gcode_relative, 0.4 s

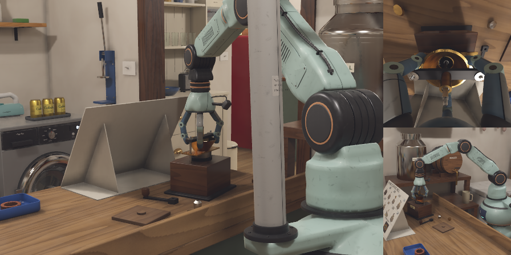R 603 -19 154, 0 -1 -100, -1 100 -1, 77, tips 0 -53 146, 36 22 146, -38 23 146. Base. Camera -766 710 457, 88 -45 -17, -46 -89 -1

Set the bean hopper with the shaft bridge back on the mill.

G91 G1 X0.0 Y0.0 Z0.0 A0.0 B0.0 C0.0 S94.9
M100 (thumb) 0.0 -13.6 0.0
M100 (index) 15.8 10.3 0.8
M100 (middle) -15.5 10.1 1.1
